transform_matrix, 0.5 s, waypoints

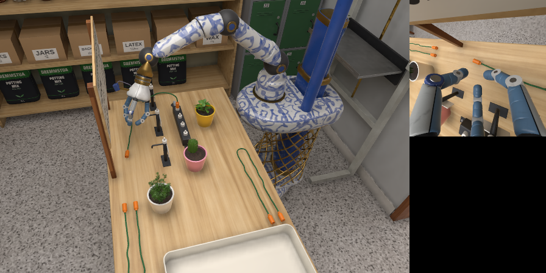R 732 147 124, 39 42 -82, -30 -78 -55, 31, tips 0 -29 147, 18 11 146, -18 10 146. Base. Camera 752 1067 953, -23 -66 -71, -96 28 5
matrix: 0.869 -0.299 0.394 0.732 -0.460 -0.781 0.422 0.147 0.182 -0.548 -0.816 0.124; gripper: 0.031; thumb: 0.000 -0.029 0.147; index: 0.018 0.011 0.146; middle: -0.018 0.010 0.146
base: 0.000 0.000 0.000

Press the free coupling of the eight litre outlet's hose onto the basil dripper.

matrix: 0.718 -0.578 0.388 0.755 -0.696 -0.598 0.397 0.171 0.002 -0.555 -0.832 0.066; gripper: 0.032; middle: -0.019 0.010 0.146
